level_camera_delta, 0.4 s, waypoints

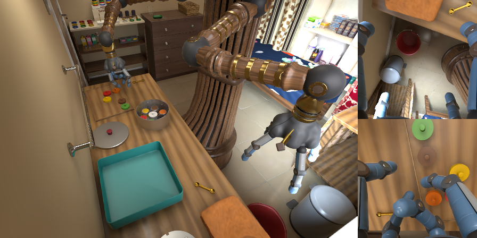R -373 683 1095, 13 99 -8, -88 16 44, 19, tips 0 -64 179, 22 0 179, 0 -26 113, -23 0 179. L 335 514 385, 0 100 0, -100 0 0, 195, tips 0 110 179, 110 0 179, 0 -110 179, -110 0 179. Base. Camera 798, 1 67 74, 100 -1 0

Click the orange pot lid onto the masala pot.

R438527556501497501501t500500500i500500500m500500500r500500500 L500500500
